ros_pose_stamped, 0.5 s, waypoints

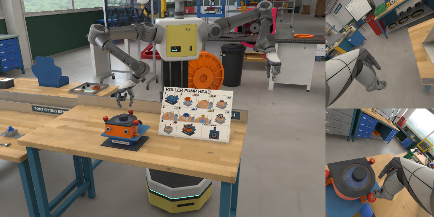R 487 -425 1055, 0 0 -100, 0 -100 0, 24, tips 14 23 134, 16 79 135, 7 47 80, -11 44 71. L 486 478 1159, 0 -1 -100, -100 0 0, 24, tips 14 -23 134, 16 -79 135, 7 -47 80, -11 -44 72. Base. Camera 2111 -485 1638, -92 16 -35, 18 98 -2
right_pose: {position: {x: 0.4867, y: -0.4246, z: 1.0552}, orientation: {x: 1.000, y: 0.002, z: -0.002, w: 0.002}}
right_gripper: {position: 0.0237}
right_thumb: {thumb_x: 0.0141, thumb_y: 0.0231, thumb_z: 0.1340}
right_index: {index_x: 0.0165, index_y: 0.0791, index_z: 0.1352}
right_middle: {middle_x: 0.0067, middle_y: 0.0470, middle_z: 0.0797}
right_ring: {ring_x: -0.0107, ring_y: 0.0435, ring_z: 0.0711}
left_pose: {position: {x: 0.4860, y: 0.4779, z: 1.1591}, orientation: {x: 0.706, y: -0.708, z: 0.002, w: 0.002}}
left_gripper: {position: 0.0243}
left_thumb: {thumb_x: 0.0139, thumb_y: -0.0225, thumb_z: 0.1343}
left_index: {index_x: 0.0161, index_y: -0.0790, index_z: 0.1355}
left_middle: {middle_x: 0.0068, middle_y: -0.0470, middle_z: 0.0799}
left_ring: {ring_x: -0.0108, ring_y: -0.0437, ring_z: 0.0716}
base: {forward: 0.0000, left: 0.0000, turn_left: 0.000}

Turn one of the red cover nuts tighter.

right_pose: {position: {x: 0.5366, y: -0.5339, z: 1.0439}, orientation: {x: 0.973, y: 0.230, z: -0.002, w: 0.001}}
right_gripper: {position: 0.0254}
right_thumb: {thumb_x: 0.0136, thumb_y: 0.0217, thumb_z: 0.1344}
right_index: {index_x: 0.0164, index_y: 0.0796, index_z: 0.1352}
right_middle: {middle_x: 0.0066, middle_y: 0.0470, middle_z: 0.0804}
right_ring: {ring_x: -0.0106, ring_y: 0.0435, ring_z: 0.0706}
left_pose: {position: {x: 0.4862, y: 0.4768, z: 1.1595}, orientation: {x: 0.706, y: -0.708, z: 0.002, w: 0.002}}
left_gripper: {position: 0.0242}
left_thumb: {thumb_x: 0.0140, thumb_y: -0.0226, thumb_z: 0.1349}
left_index: {index_x: 0.0166, index_y: -0.0790, index_z: 0.1349}
left_middle: {middle_x: 0.0068, middle_y: -0.0472, middle_z: 0.0806}
base: {forward: 0.0000, left: 0.0000, turn_left: 0.001}
